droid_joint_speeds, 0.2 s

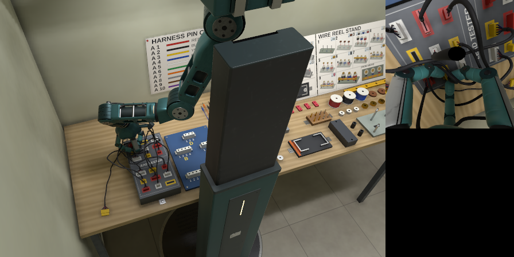R joints -65 14 70 -27 -107 -70, 231 272 843, -21 -5 -98, -62 78 9, 14, tips 0 -19 140, 8 5 136, -15 9 139. Torso joints 828. Base. Camera -630 386 1924, 61 -26 -75, -38 -93 2

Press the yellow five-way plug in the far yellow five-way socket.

[0.00, 0.02, -0.03, 0.00, 0.01, 0.00, 1.00, 0.000, 0.000, 0.000, 0.005, -0.002, -0.002, 0.000, 0.000, 0.000, 0.000, 0.000, 0.000, 0.00]
